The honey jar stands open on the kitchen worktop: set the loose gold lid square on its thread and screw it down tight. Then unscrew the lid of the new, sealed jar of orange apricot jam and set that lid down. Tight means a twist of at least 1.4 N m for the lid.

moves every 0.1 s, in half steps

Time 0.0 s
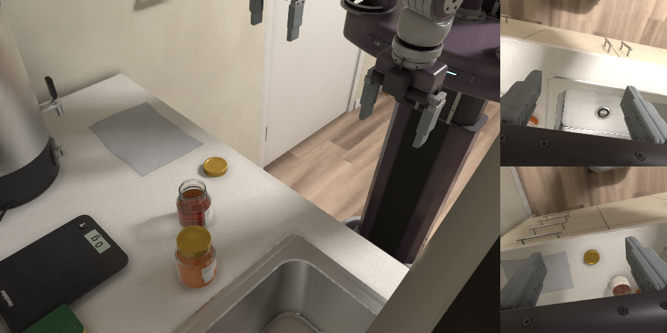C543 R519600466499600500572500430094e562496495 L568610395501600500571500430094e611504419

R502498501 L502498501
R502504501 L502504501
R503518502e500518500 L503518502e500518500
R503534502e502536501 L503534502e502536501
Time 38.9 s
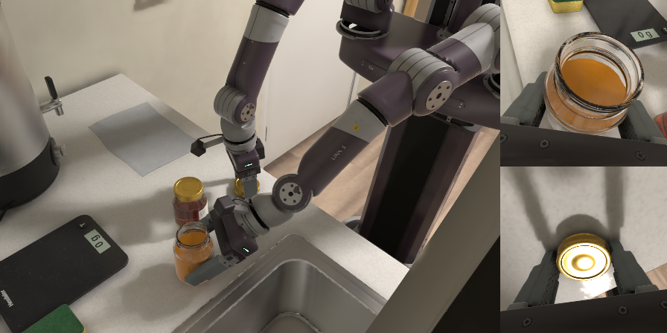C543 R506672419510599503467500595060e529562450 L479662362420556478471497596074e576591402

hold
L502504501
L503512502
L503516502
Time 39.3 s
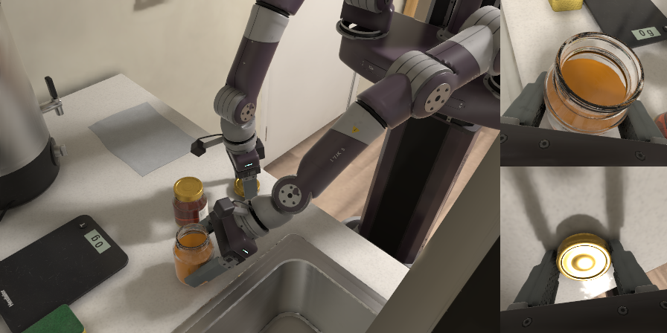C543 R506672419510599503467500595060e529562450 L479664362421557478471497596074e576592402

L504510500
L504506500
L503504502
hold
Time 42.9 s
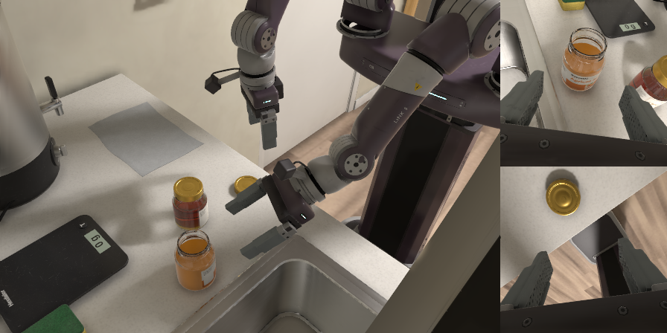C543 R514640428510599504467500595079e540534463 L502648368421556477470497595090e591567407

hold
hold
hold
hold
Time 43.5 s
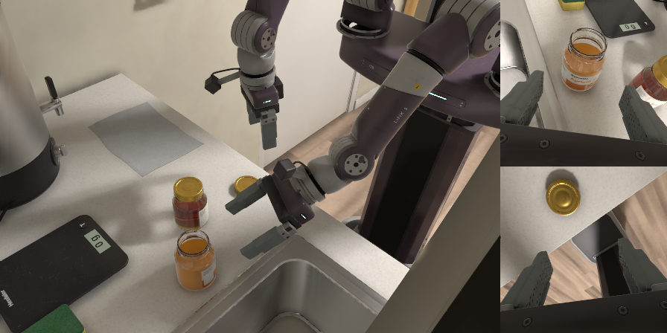C543 R514640428510599504467500595079e540534463 L502648368421556477470497595090e591567407

done
